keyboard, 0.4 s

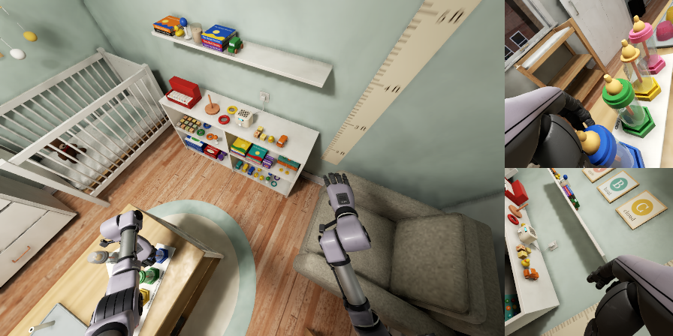R 315 637 248, 29 82 49, -19 -45 87, 96, tips 15 -12 123, 26 105 124, 5 106 125, -16 106 122, -40 102 103. L -479 876 26, 0 100 0, -60 0 80, 50, tips 16 -12 124, 23 -78 126, 5 -76 126, -11 -40 64, -27 -38 57. Base. Camera 1800, 0 87 49, 100 0 0

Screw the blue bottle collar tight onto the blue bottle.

L> s1 z7 thumb 0 5 0 index 1 -4 0 middle 0 -4 0
